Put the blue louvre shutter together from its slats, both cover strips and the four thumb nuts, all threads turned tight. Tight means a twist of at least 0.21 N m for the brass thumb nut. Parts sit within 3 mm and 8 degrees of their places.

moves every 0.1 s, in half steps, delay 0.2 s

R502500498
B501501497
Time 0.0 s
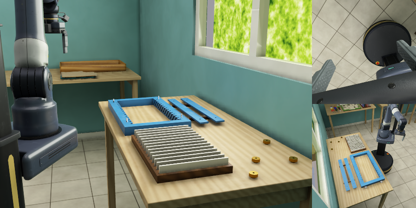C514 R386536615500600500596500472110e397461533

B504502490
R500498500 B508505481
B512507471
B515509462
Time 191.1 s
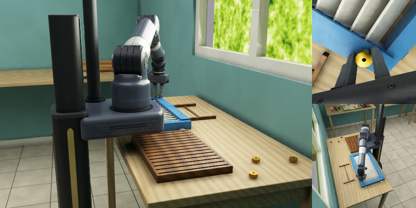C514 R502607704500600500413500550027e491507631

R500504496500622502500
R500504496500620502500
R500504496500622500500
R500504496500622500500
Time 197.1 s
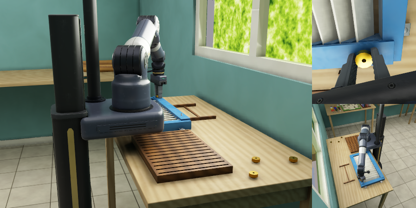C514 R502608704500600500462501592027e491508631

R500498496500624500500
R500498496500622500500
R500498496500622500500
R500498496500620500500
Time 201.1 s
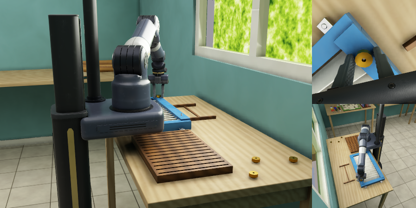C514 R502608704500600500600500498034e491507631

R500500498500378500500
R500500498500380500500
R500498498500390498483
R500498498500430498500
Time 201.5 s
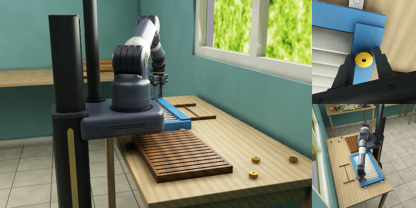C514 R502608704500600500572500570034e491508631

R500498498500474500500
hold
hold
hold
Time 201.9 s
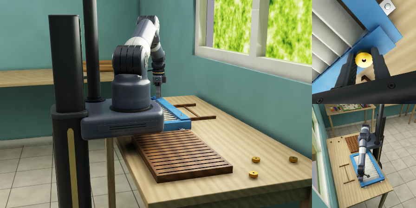C514 R502608704500600500516500599027e491508631

R500498498500550500500
R500498498500600500500
R500498498500618500500
R500498498500620500500
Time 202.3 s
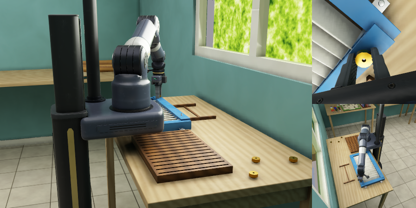C514 R502608704500600500539500592027e491508631

R500498498500620500500
R500498498500620500500
R500498498502620500500
R500498498502620500500
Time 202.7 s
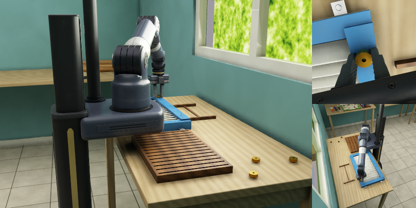C514 R502608704500600499596500527027e491508631

R500498498500620500500
R500498498500620500500
R500498498500622500500
R500498498500622500500
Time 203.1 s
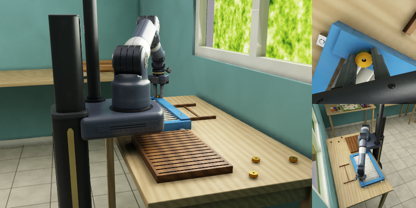C514 R502608704500600499582500442027e491508631

R500498498502620500500
R500498498502620500500
R500498498500620500500
R500498498500622500500
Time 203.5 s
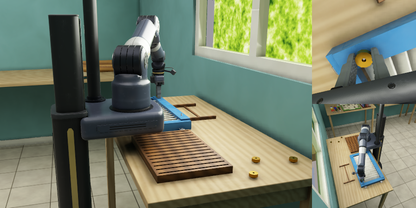C514 R502608704500600500505500400026e491508631

R500498498500620500500
R500498498500620500500
R500498498500620500500
R502498498500612500510
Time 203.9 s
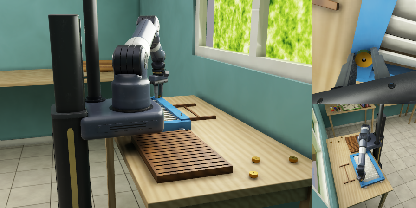C514 R502608704500600499433500426026e491508631

R502498498500572500508
hold
hold
R498498498502492500500
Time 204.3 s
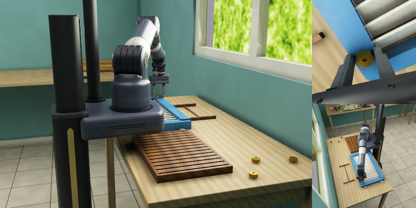C514 R502608704500600499400500493034e491508631

R498498498502452500500
R500498498500408500500
R500498498500386498500
R500498498500384500500
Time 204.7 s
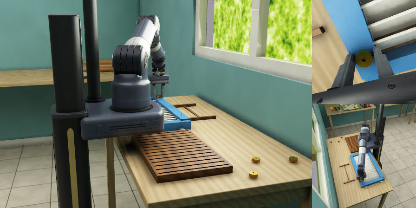C514 R502608704500600500402500478034e491508631

R500498498500384500500
R500498498500384500500
R500498496500384500500
R500498498500384500500
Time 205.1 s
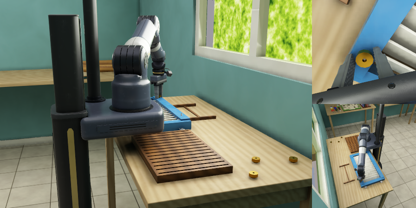C514 R502608704500600500462500407034e491508631

R500498498500382500500
R500498498500382500500
R500498496500382500500
R500498498500382500500
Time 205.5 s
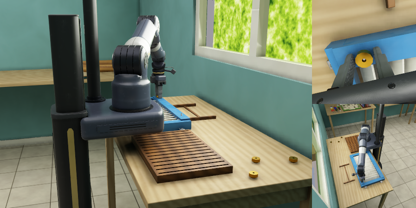C514 R502608704500600500546500411034e491508631

R500498498500384500500
R500500498500384500500
R500498498500382498500
R500498498500384498500
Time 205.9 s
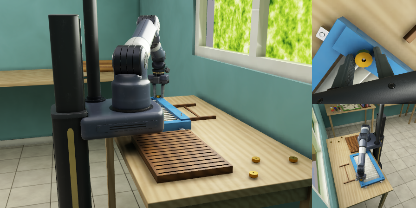C514 R502608704500600500595500467034e491508631

R500498498500384500500
R500498498500382500500
R500498498500384500500
R498498498500382500500
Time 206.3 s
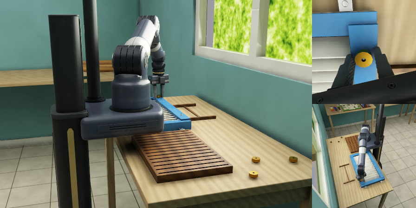C514 R502608704500600500580500560034e491508631

R500498498500382500500
R500498498500392500483
R500498498500432500500
R500500496500474500500
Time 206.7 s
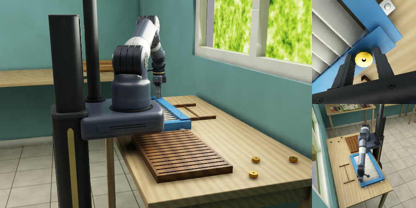C514 R502608704500600500506500600034e491508631

hold
hold
hold
R500498496500548500500
R500498496500598500500
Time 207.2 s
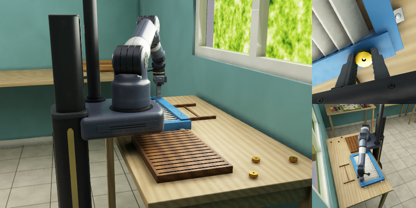C514 R502608704500600500485500599026e491508631

R500498496500616500500
R500498496500618500500
R500498496500620500500
R500498496500618500500
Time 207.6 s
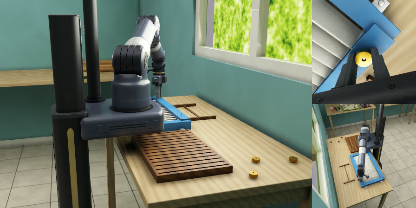C514 R502608704500600500539500592026e491508631

R500498496500618500500
R500498496500618500500
R500498498500618500500
R500498498500618500500
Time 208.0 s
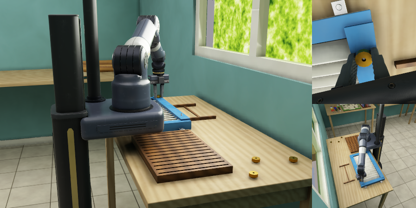C514 R502608704500600500596500528026e491507631

R500498498500618500500
R500498498500616500500
R500498498500616500500
R500498498500618500500
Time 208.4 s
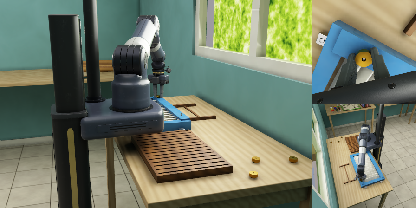C514 R502608704500600499583500444026e491508631

R500498498500616500500
R500498498500618500500
R500498498500616500500
R500498498500616500500
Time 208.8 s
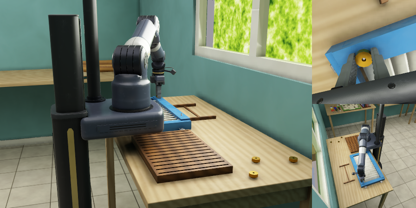C514 R502608704500600499522500402026e491508631

R500498498500616500500
R502498498500610500500
R502498498500572500500
hold
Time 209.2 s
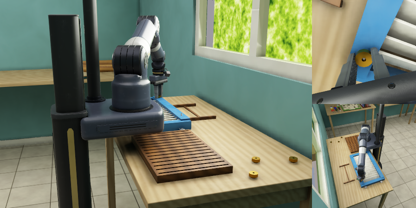C514 R502608704500600500432500427026e491508631

R500498500
hold
R500498500502506500500
R500498500502526500500
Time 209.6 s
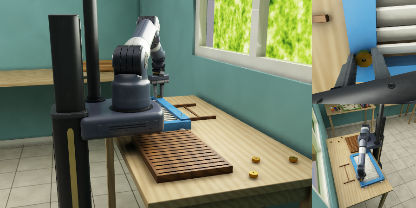C514 R502608704500600499413499451027e491508631

R500498500500544500500
R500498498500534500500
hold
hold
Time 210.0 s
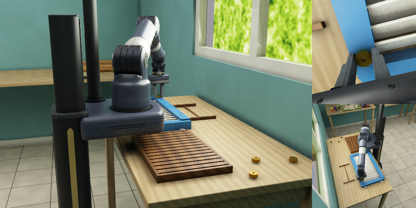C514 R502608705500600499405500470027e491508631

R500498498500526500500
R500498498500546500500
R500498498500536500500
hold
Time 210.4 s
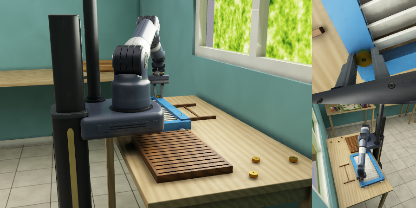C514 R502608705500600500401500485026e491508631

hold
hold
R500498498500502500510
R500498498500502500509
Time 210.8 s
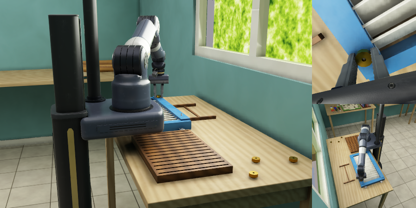C514 R502608704500600500400500494026e491508631

hold
hold
R500498498500476500500
R500498498500434500500
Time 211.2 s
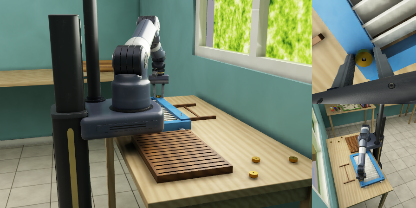C514 R502608705500600500400500495035e491508631

R500498498500406500500
R500498498500398500500
R500498496500396500500
R500498496500394500500
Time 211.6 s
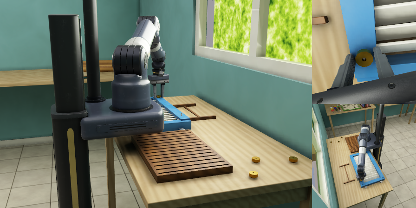C514 R502608705500600499411499455035e491508631

R500498498502394500500
R500498498502396500500
R500498498500418500483
R500498498500460500500
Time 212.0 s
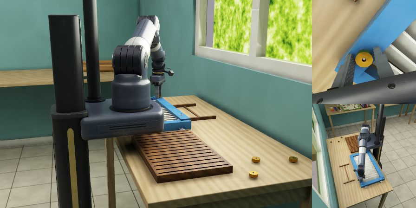C514 R502608704500600500477500403035e491508631

R500500498500490500500
hold
hold
hold
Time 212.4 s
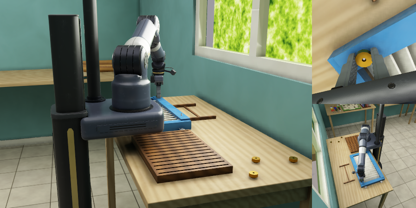C514 R502608704500600500505500400026e491508631

R500498498500526500500
R500498498500546500500
R500498498500538500500
hold
hold
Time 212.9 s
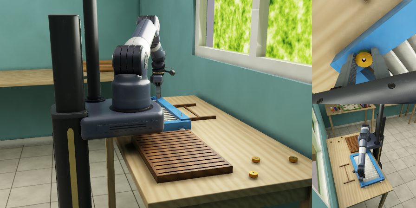C514 R502608704500600500486500401027e491508631

hold
R500498498500502500510
R500498498500502500509
hold
hold
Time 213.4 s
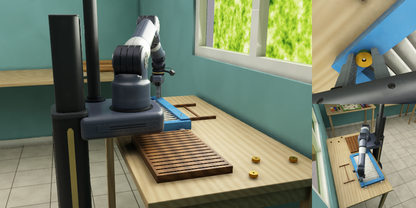C514 R502608704500600499483499401030e491508631

hold
hold
R500480498
R501460492500500500510
R517454467
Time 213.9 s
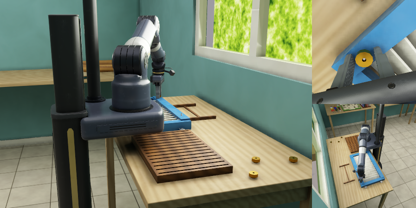C514 R502607704500600499482499402036e491508631

R535462437500498500500
R552472414500490500500
R559482401500480500500
R564488395500478500500
